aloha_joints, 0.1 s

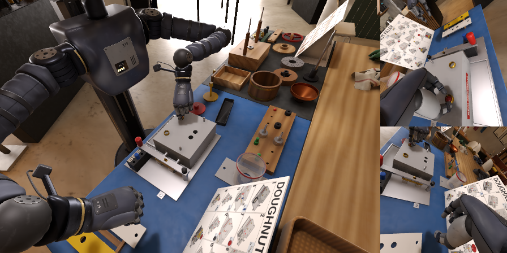R joints 83 67 -76 80 118 -77 -59, 543 -371 167, 0 0 -100, 34 94 0, 18, tips 15 24 124, 15 70 125, 6 44 74, -10 40 66, -21 38 59. L joints 74 39 -81 132 57 -67 38, 389 11 103, 0 0 -100, -55 84 0, 10, tips 15 -29 124, 15 -63 125, 6 -45 64, -10 -42 57, -22 -41 52. Torso joints 620. Base. Camera 762 -371 625, -43 50 -75, 80 60 -5
[1.286, 0.674, -1.421, 2.295, 0.999, -1.165, 0.660, 0.10, 0.015, -0.029, 0.124, 0.015, -0.063, 0.125, 0.006, -0.045, 0.064, -0.010, -0.042, 0.057, -0.022, -0.041, 0.052, 1.456, 1.168, -1.328, 1.393, 2.053, -1.351, -1.030, 0.19, 0.015, 0.024, 0.124, 0.015, 0.070, 0.125, 0.006, 0.044, 0.074, -0.010, 0.040, 0.066, -0.021, 0.038, 0.059, 0.620, 0.000, 0.000, 0.000]

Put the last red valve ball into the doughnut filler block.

[1.296, 0.675, -1.414, 2.300, 1.013, -1.172, 0.662, 0.13, 0.015, -0.027, 0.124, 0.015, -0.067, 0.125, 0.006, -0.044, 0.070, -0.010, -0.041, 0.062, -0.021, -0.041, 0.055, 1.456, 1.168, -1.328, 1.394, 2.053, -1.351, -1.030, 0.20, 0.015, 0.023, 0.124, 0.015, 0.070, 0.125, 0.006, 0.044, 0.074, -0.010, 0.040, 0.065, -0.021, 0.039, 0.059, 0.620, 0.000, 0.000, 0.000]
